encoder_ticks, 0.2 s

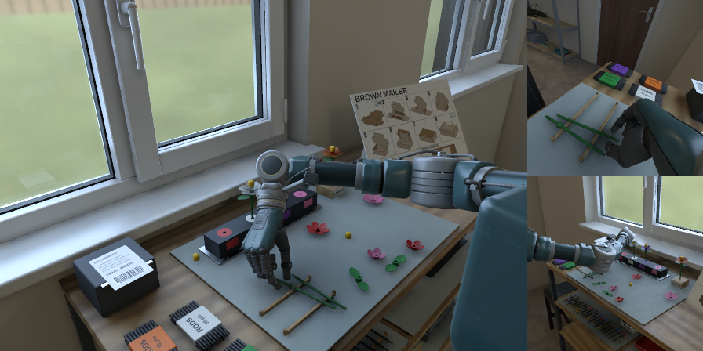R joints 70 9 -76 61 111 -92 -57, 477 89 826, -37 -17 -91, -42 91 0, 7, tips 14 31 124, 15 63 126, 6 44 74, -10 40 66, -21 39 59. Torso joints 619. Base. Camera -43 375 1329, 82 -40 -42, -45 -89 -3
2850,2146,1180,2737,3311,1000,1404,7,14,31,124,15,63,126,6,44,74,-10,40,66,-21,39,59,619,0,0,2048

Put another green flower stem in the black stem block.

2849,2145,1180,2735,3310,1000,1402,7,14,31,124,16,63,125,6,44,74,-10,40,66,-21,39,59,619,0,0,2048
